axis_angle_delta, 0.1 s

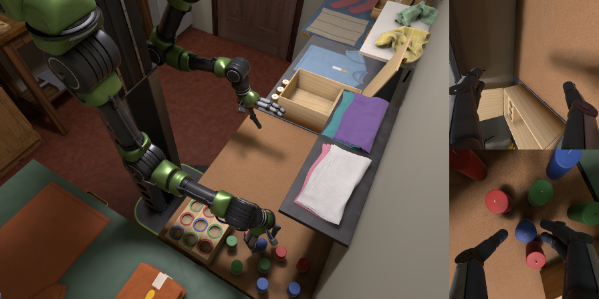R 568 -198 882, 18 -11 -98, -50 -86 0, 53, tips 0 -36 145, 12 34 147, -12 34 146. L 376 213 1001, 84 0 -55, -55 0 -84, 126, tips 0 75 145, 12 -75 147, -12 -74 147. Base. Camera 647 -571 1909, -31 50 -81, 86 51 -1

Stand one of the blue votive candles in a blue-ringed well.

right position: 0.1 0.0 -1.9; rotation: 0.03 -1.00 -0.06 0.2; gripper: 5.3; thumb: 0.0 0.0 0.0; index: 0.0 0.0 0.0; middle: 0.0 0.0 0.0
left position: 0.0 0.0 0.0; rotation: -0.31 -0.92 -0.22 0.1; thumb: 0.0 0.0 0.0; index: 0.0 0.0 0.0; middle: 0.0 0.0 -0.1
base: 0.0 0.0 0.0
